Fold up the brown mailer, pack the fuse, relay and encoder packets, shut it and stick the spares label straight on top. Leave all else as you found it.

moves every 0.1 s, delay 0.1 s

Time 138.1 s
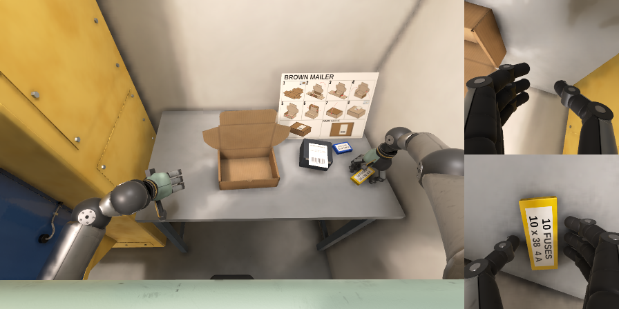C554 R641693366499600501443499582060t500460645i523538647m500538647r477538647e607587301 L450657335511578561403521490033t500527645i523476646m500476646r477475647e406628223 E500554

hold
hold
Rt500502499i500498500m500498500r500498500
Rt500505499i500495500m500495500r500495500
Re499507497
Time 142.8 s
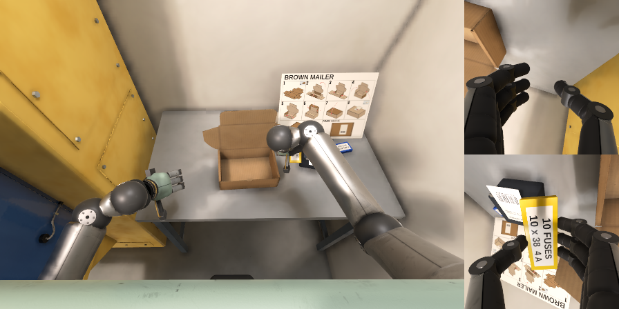C554 R557657371541579546409534523037t500473645i523527646m500527646r477527646e585621281 L450658335511578561403521490033t500527645i523476646m500476646r477475647e408628223 E500554

R432508491492493515500
R433508496489492514500
R433509499487491514500
R438511502486489514500
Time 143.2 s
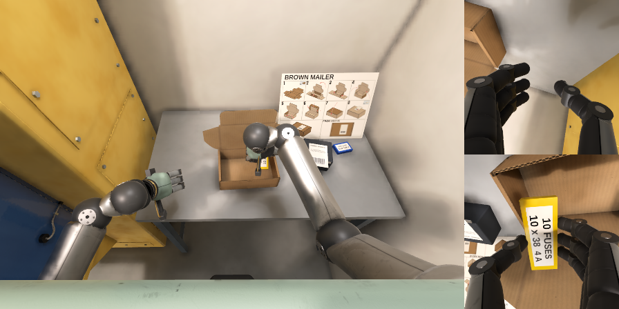C554 R527661368517591537401515508037t500473645i523527646m500527646r477527646e564626279 L450658335511578561403521490033t500527645i523476646m500476646r477475647e408628223 E500554

R446515504486489514500
R468524503487493509500
R491532502489498503500
R503538502491500500500
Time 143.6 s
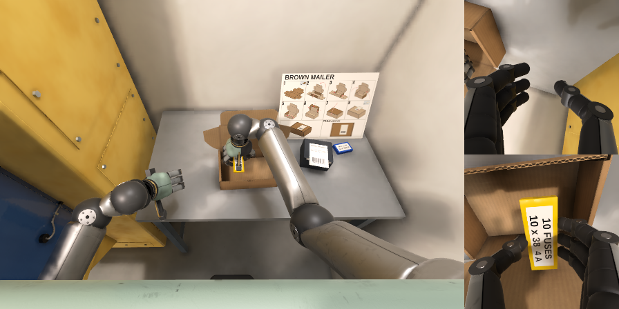C554 R507671369499598518400500494037t500473645i523527646m500527646r477527646e549620286 L450658335511578561403521490033t500527645i523476646m500476646r477475647e409628223 E500554

R505538502492500500500
R504532501494500500500
R503524500496500500500
R502516499
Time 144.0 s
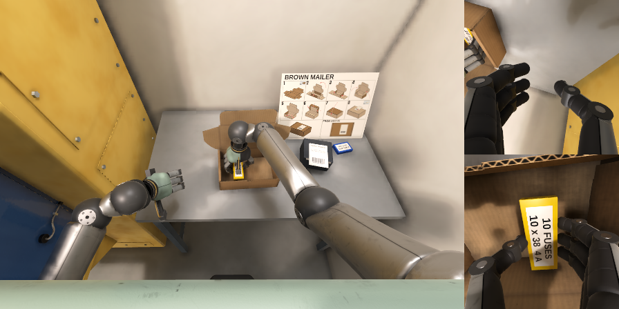C554 R507686369499600507400500494037t500473645i523527646m500527646r477527646e551615294 L450658335511578561403521490033t500527645i523476646m500476646r477475647e408628223 E500554

R502511499
R502506499
hold
hold
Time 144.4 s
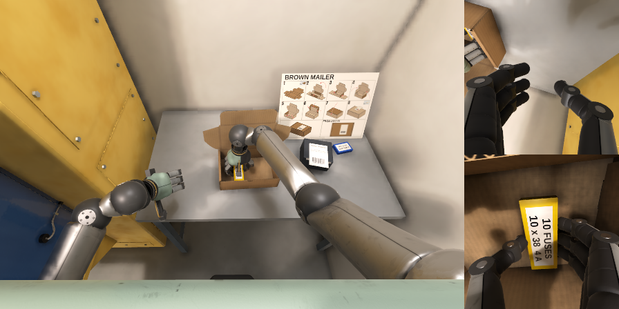C554 R508691370499600506400500494037t500473645i523527646m500527646r477527646e552613296 L450658335511578561403521490033t500527645i523476646m500476646r477475647e408628223 E500554

hold
Rt500506498i500497499m500497499r500496499
Rt500501500i500500501m500499500r500499500
Rt500499500i500501500m500501500r500501500
hold
Rt500499500i500502500m500501500r500501500
Ri500502500m500502500r500502500
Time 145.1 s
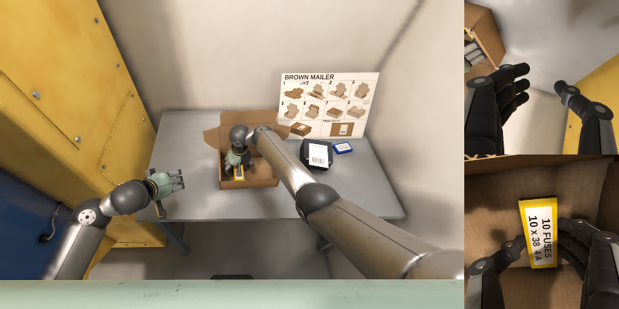C554 R508691370499600506400500494041t500470645i523528646m500529646r477529647e552613296 L450658335511578561403521490033t500527645i523476646m500476646r477475647e408628223 E500554

Rt500495500i500506500m500505500r500505500
Rt500490499i500512500m500509500r500508500
Rt500487500i500517500m500511500r500511500
Rt500488500i500519500m500511500r500511500
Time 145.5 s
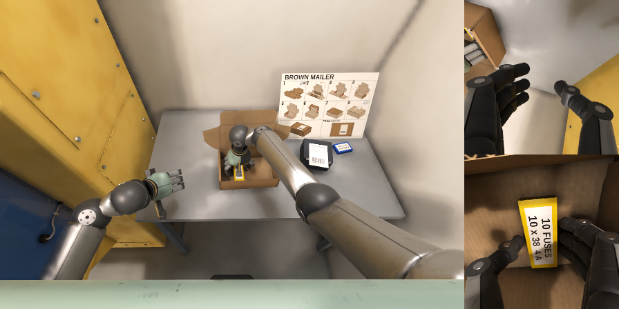C554 R508691370499600506400500494052t500465645i523534646m500534646r477534647e552613296 L450658335511578561403521490033t500527645i523476646m500476646r477475647e408628223 E500554

Ri500516500m500507500r500507500
Rt500496500i500511500
Rm500501500
Ri500502500
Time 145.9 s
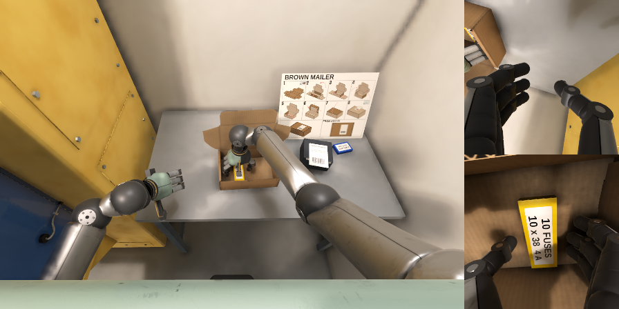C554 R508691370499600506400500494069t500456645i523551646m500542646r477542647e552613296 L450658335511578561403521490033t500527645i523476646m500476646r477475647e408628223 E500554

Ri500499500
R501498498i500498500
R501493498501500500500i500496500
R500485498503500500500i500494501
R500475498505500500500i500493501
R500466497506500500500
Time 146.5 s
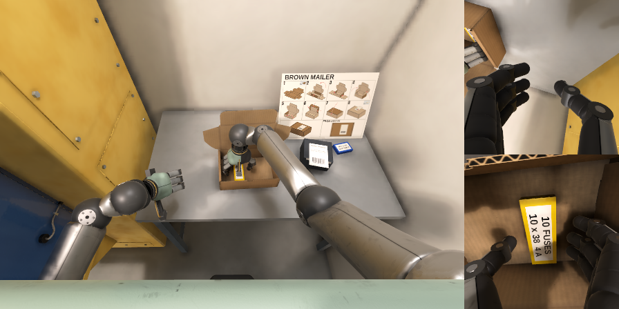C554 R508688369499600508400500494069t500456645i523548646m500542646r477542647e553615294 L450658335511578561403521490033t500527645i523476646m500476646r477475647e408628223 E500554

R499461496507500501500
R499459496508500501500
R508464498507504500500
R522473500507511499500
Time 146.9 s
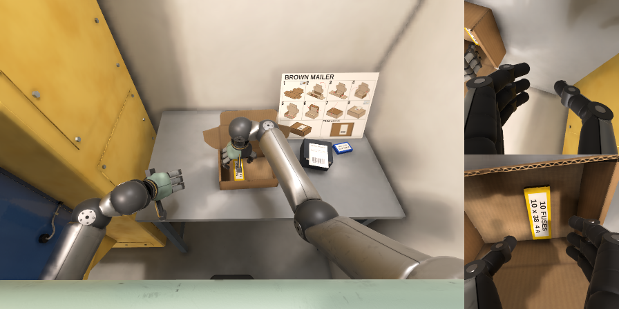C554 R508672369498598519400499494069t500456645i523543647m500542646r477542647e551620287 L450658335511578561403521490033t500527645i523476646m500476646r477475647e408628223 E500554

R537482501507517499500
R547487502506519500500
R554491501505519501500
R559494500504519501500
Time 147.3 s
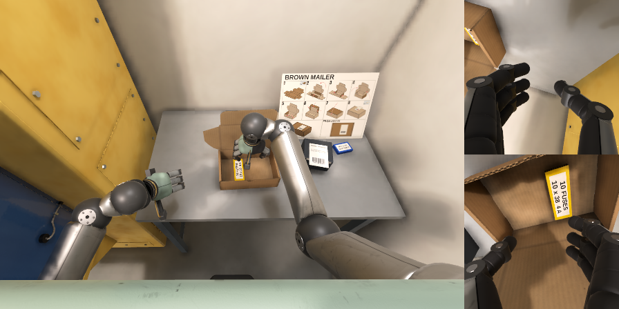C554 R522663370504596529401499517069t500456645i523543647m500542646r477542647e553625280 L450658335511578561403521490033t500527645i523476646m500476646r477475647e408628223 E500554

R563496500503518501500
R564496501503517500500e520503495
R567497501502518501500e521501498
R569497502501520502500e521499500
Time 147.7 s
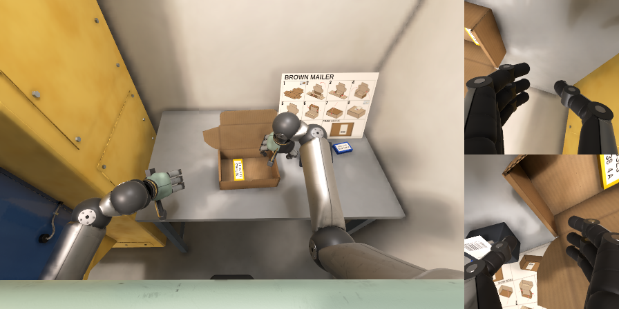C554 R549661370511594531410496543069t500456645i523543647m500542646r477542647e561628275 L450658335511578561403521490033t500527645i523476646m500476646r477475647e408628223 E500554

R567497502500521503500e520497503
R566497502500521503500e520495506
R565498501500521504500e520494509
R561499500499521506500e519492511
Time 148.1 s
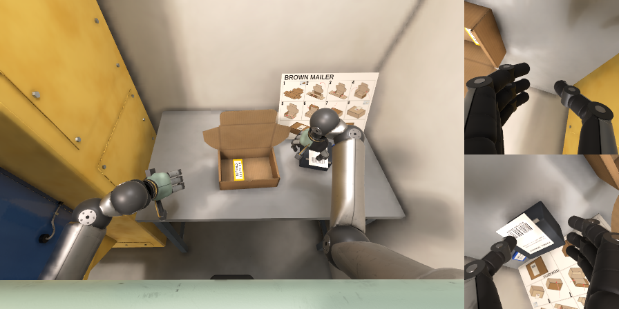C554 R579660372515595527428492569069t500456645i523543647m500542646r477542647e569627276 L450658335511578561403521490033t500527645i523476646m500476646r477475647e408628223 E500554

R558500499498522507500e519489513
R552501497496522507500e518488515
R546502494494521507500
R539503492491519509500
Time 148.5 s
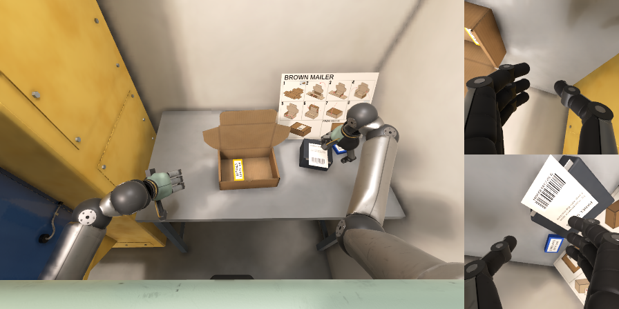C554 R605661371512598519455489589069t500456645i523543647m500542646r477542647e576623282 L450658335511578561403521490033t500527645i523476646m500476646r477475647e408628223 E500554

R526502493492514508500
R511500496496507503500
hold
hold
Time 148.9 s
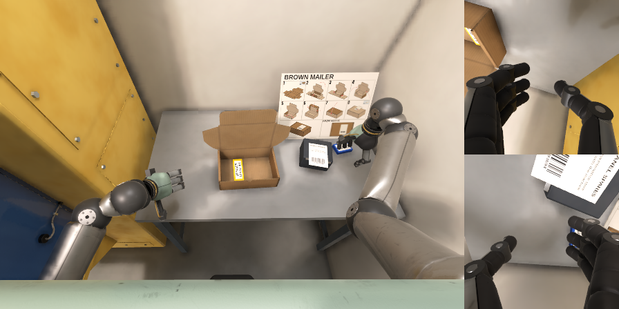C554 R616663369504600506476495597069t500456645i523543647m500542646r477542647e581617288 L450657335511578561403521490033t500527645i523476646m500476646r477475647e407628223 E500554

hold
B503498500
B513494500
B527488500
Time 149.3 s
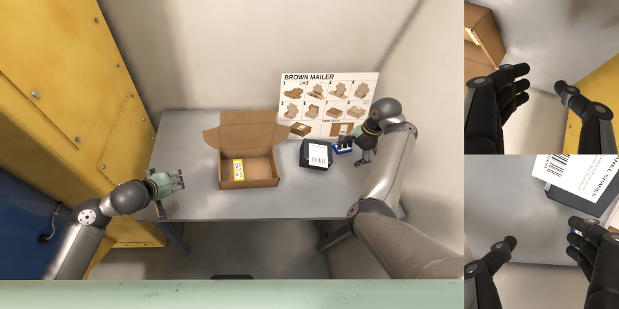C554 R616662369505600506476495597069t500456645i523543647m500542646r477542647e582618288 L450657335511578561403521490033t500527645i523476646m500476646r477475647e408628224 E500554

B538483500
B543480500
B543480500
B538483501
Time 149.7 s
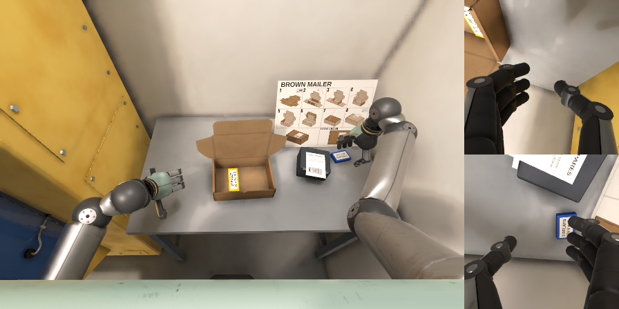C554 R616663370505600506476495597069t500456645i523543647m500542646r477542647e582618288 L450658336511578561403521490033t500527645i523476646m500476646r477475647e408628224 E500554

B527488501
B514493500
hold
R498495495501500500500
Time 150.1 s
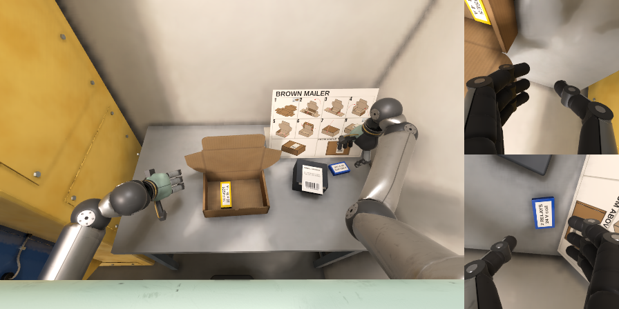C555 R616663367505600506476495597069t500456645i523543647m500542646r477542647e579618285 L449658334510579561403521490033t500527645i523476646m500476646r477475647e406628220 E500554

hold
hold
hold
hold
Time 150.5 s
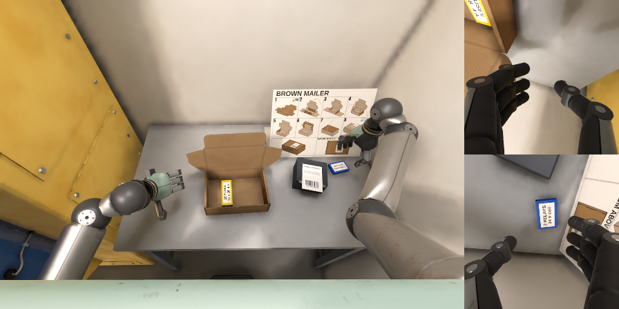C554 R616662369505600507476494597069t500456645i523543647m500542646r477542647e582618289 L450657336511578561403521490033t500527645i523476646m500476646r477475647e408628224 E500554

hold
hold
R498498497
hold
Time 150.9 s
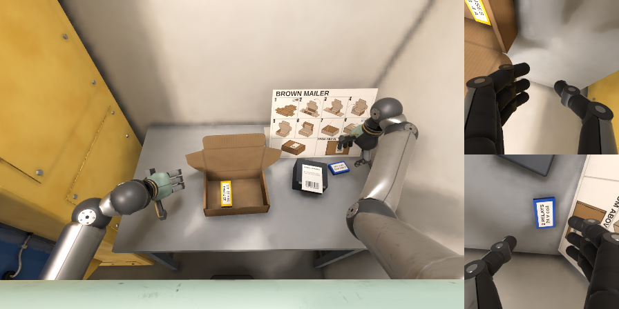C554 R616663369505600507476495597069t500456645i523543647m500542646r477542647e581618287 L450657335511578561403521490033t500527645i523476646m500476646r477475647e407628223 E500554

R501506500
R503517502
R504528502
R505536502
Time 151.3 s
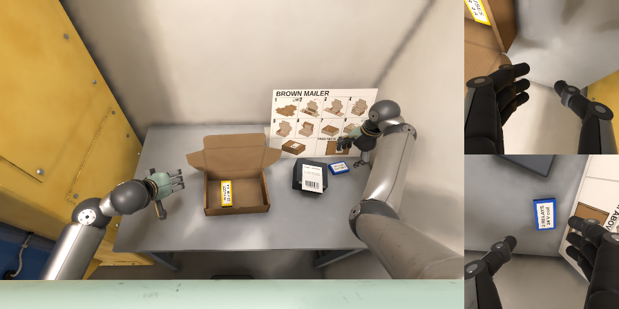C554 R617666370505600507475495597069t500456645i523543647m500542646r477542647e583618287 L450658335511578561403521490033t500527645i523476646m500476646r477475647e408628223 E500554

R504540501
R504540501
R504533501
R503525501
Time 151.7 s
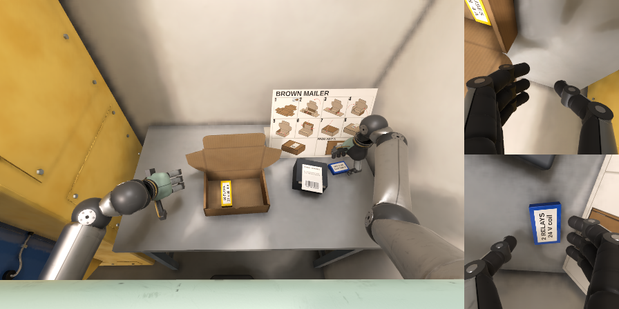C554 R618683371505600506475495597069t500456645i523543647m500542646r477542647e591616285 L450657335511578561403521490033t500527645i523476646m500476646r477475647e407628223 E500554

R501518500
R500513500500500499500
R500506500
R500504499
